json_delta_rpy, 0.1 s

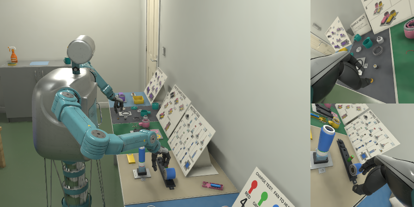R 482 -201 133, 0 0 -100, 71 70 0, 44, tips 15 17 124, 23 76 125, 6 76 125. L 179 690 77, 1 0 -100, -62 -78 -1, 15, tips 15 -25 124, 16 -68 125, 6 -43 74. Base. Camera 440 -1494 920, 1 94 -34, 100 0 2

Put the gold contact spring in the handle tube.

{"left": {"position": {"x": -1.5, "y": 1.4, "z": -7.5}, "rotation": {"roll": -0.2, "pitch": -0.2, "yaw": 1.9}, "grip": 0.18}}
